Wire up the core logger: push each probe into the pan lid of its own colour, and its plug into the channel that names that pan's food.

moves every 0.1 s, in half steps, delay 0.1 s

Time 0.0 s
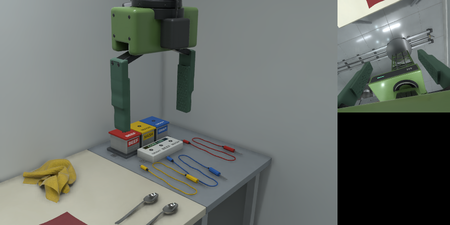C520 R493544367500600500573500569104e543392314

hold
B500497498
B500490494
B500479487
B500468481
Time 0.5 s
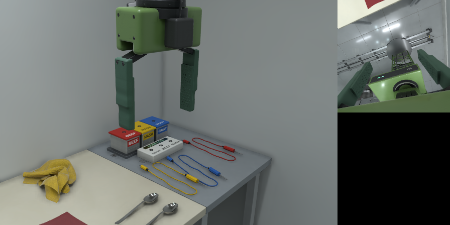C520 R495544370500600500574500568104e544392315

B501459475
B502451470
B503444466
B505439463
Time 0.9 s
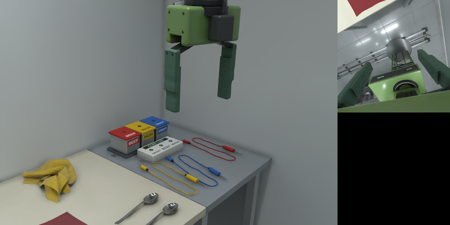C520 R513544389500600500579500562104e556392329

B506437462
B508436461
B511437461
B512440463
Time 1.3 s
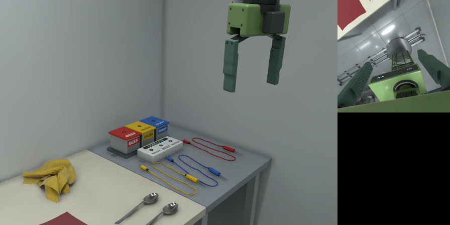C520 R541544416500600500585500552104e576392351

B512444465
B512451469
B512459474
B510467479
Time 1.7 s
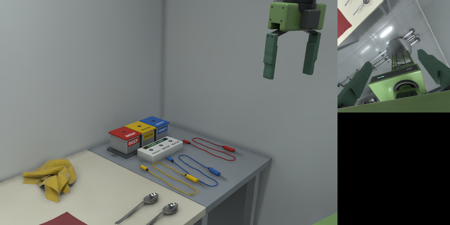C520 R566544439500600500590500543104e595392371

B507476485
B505487491
hold
hold
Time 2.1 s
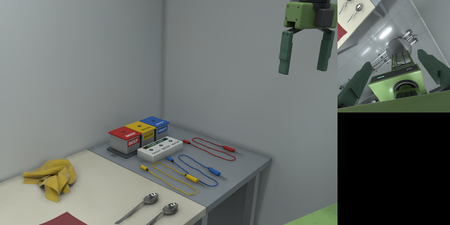C520 R575544448500600500592500540104e604392380

hold
hold
hold
hold
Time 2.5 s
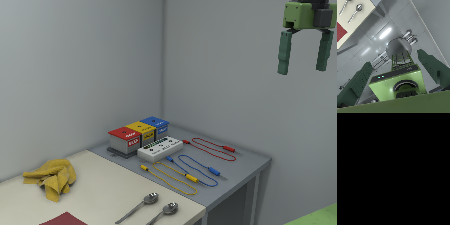C520 R575545448500600500592500540104e604392380

R497508513496508502500
R491518526495516503500
R486528544490526505500
R484532552489532507500
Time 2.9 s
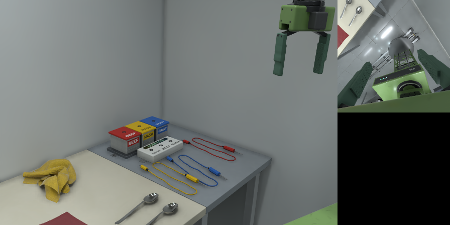C520 R573547451498600497595503532104e602392385

R482536561488534508500
R479538564488536508500
R479538564491536508500
R479538564491536508500
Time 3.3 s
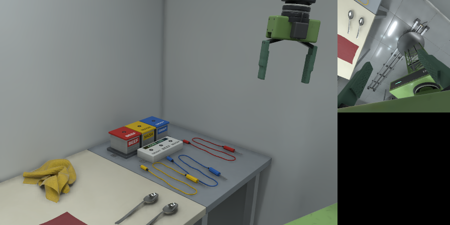C520 R570555464491599489599510506104e596396407

R477540567492536509500
R478540568492538509500
R478540571492536509500
R477540573492536509500
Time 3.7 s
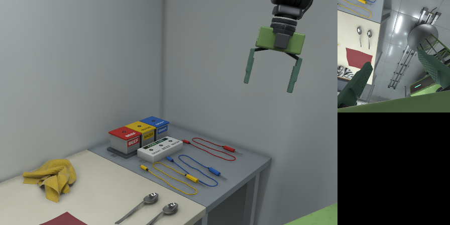C520 R565563479481597486596515478104e592402427

R477542573492538509500
R476542574493538508500
R477542575493536508500
R476544577495536509500
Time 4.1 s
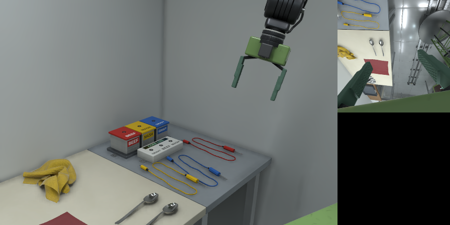C520 R559572495472595487585518451104e590410446

R476544580495538509500
R476544580494538510500
R477544583494536510500
R477544583495536509500
